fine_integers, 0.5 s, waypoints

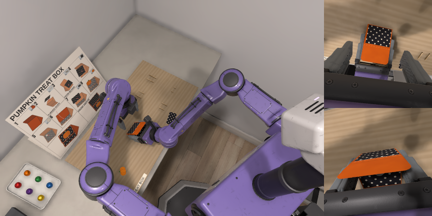R 526 87 34, 71 29 -64, 37 -93 0, 77. L 559 103 139, -16 -7 -99, 39 -92 0, 94. Base. Camera 171 313 1074, 32 -34 -88, -61 -79 8
52568,8690,3370,-26554,-5145,-12440,7698,55869,10270,13945,30319,6241,-2612,9400,0,0,0

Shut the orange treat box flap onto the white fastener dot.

52579,8695,4903,-26552,-5149,-12449,7098,55880,10277,13941,30319,6241,-2612,9400,2,0,-2
